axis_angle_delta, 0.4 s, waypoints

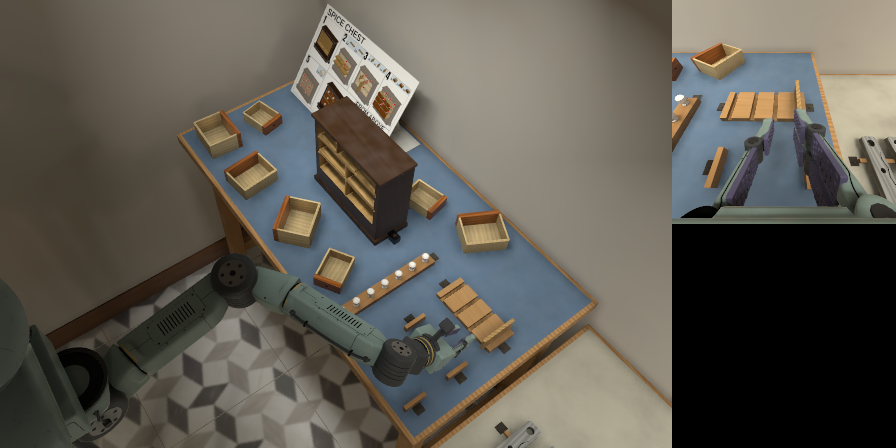R 939 -287 100, 82 1 -58, 1 -100 -1, 25. Base. Camera 386 -595 1339, 34 47 -82, 81 -58 0

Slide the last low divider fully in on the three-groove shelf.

position: 2.7 -2.8 -2.1; rotation: -0.40 -0.56 -0.72 0.3
base: 0.0 0.0 0.0
